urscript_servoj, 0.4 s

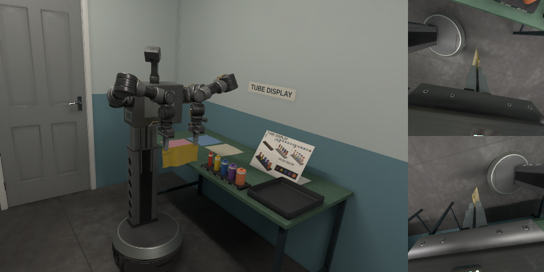R joints 112 16 -108 122 -69 12 103, 424 -112 1083, 0 0 -100, -100 -2 0, 3. L joints 112 14 -108 122 -68 12 109, 419 97 1083, 0 0 -100, 100 3 0, 3. Torso joints 826. Base. Camera 1739 -855 1636, -76 58 -30, 59 80 7
servoj([1.9593, 0.2861, -1.8893, 2.1306, -1.1996, 0.2080, 1.8014]) # right
rq_move(249) # right
servoj([1.9620, 0.2390, -1.8845, 2.1252, -1.1915, 0.2097, 1.8943]) # left
rq_move(249) # left
set_torso([0.826])
set_base([0.000, 0.000, 0.0000])

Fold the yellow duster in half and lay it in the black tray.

servoj([1.9588, 0.2837, -1.8903, 2.1239, -1.2011, 0.2111, 1.7974]) # right
rq_move(244) # right
servoj([1.9600, 0.2395, -1.8868, 2.1200, -1.1918, 0.2103, 1.8875]) # left
rq_move(248) # left
set_base([0.032, 0.000, 0.0000])
